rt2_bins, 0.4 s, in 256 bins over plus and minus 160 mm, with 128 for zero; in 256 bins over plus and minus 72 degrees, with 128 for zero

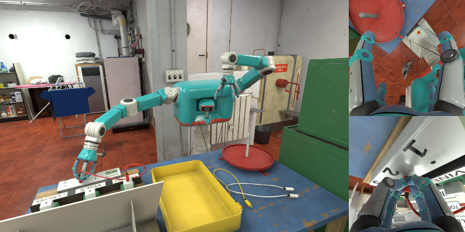R 511 -796 74, 38 -34 -86, 93 9 37, 3, tips 0 -3 121, 5 0 122, 0 13 122, -15 0 122. L 355 -5 339, 0 0 -100, 0 -100 0, 126, tips 0 73 123, 73 0 123, 0 -73 123, -73 0 123. Base. Camera 1311 -588 569, -92 25 -30, 28 96 -3

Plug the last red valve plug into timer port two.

0 128 128 127 128 129 128 185 128 92 147 170 128 158 128 166 155 91 128 155 128 128 128 128 128 128 0 128 128 128 128 128 128 128 128 128 128 128 128 128 128 128
